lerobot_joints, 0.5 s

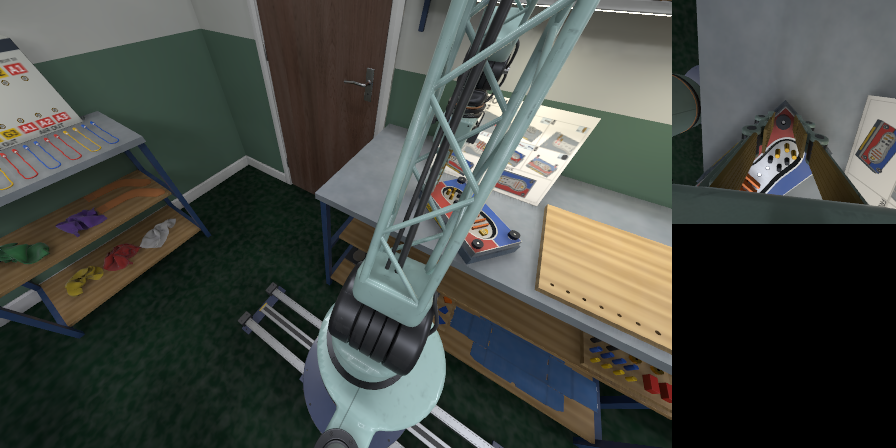R joints 84 19 128 0 33 -84, 85 -545 85, 0 0 -100, -1 -100 0, 38. Torso joints 21. Base. Camera 23 147 595, 36 -52 -77, -83 -56 0
{"j1.pos": 84.3, "j2.pos": 19.4, "j3.pos": 128.2, "j4.pos": 0.2, "j5.pos": 32.5, "j6.pos": -83.7, "grip.pos": 22, "t1.pos": 20.5, "forward.pos": 0.0, "left.pos": 0.0, "turn_left.pos": 0.0}

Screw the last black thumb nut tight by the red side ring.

{"j1.pos": 84.2, "j2.pos": 19.4, "j3.pos": 128.2, "j4.pos": 0.0, "j5.pos": 32.6, "j6.pos": -130.3, "grip.pos": 22, "t1.pos": 20.5, "forward.pos": 0.0, "left.pos": 0.0, "turn_left.pos": 0.0}
